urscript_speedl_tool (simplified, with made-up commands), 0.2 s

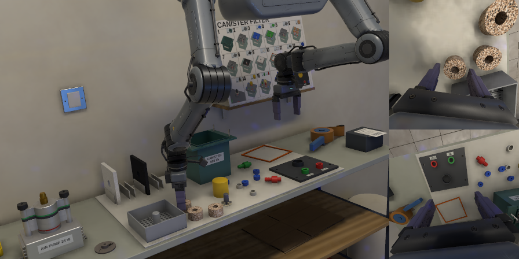R 330 413 1569, 0 100 0, -86 0 -52, 94. L -101 614 1278, 0 100 0, 3 0 -100, 64. Base. Camera 651, -3 27 96, 100 9 0

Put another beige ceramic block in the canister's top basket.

right: speedl(in_tool([0.000, 0.000, 0.000, 0.00, 0.00, 0.00]), a=5)
right: rq_move(0)
left: speedl(in_tool([-0.002, 0.000, 0.000, 0.00, 0.00, 0.00]), a=5)
left: rq_move(141)
set_base([0.000, 0.000, 0.00])
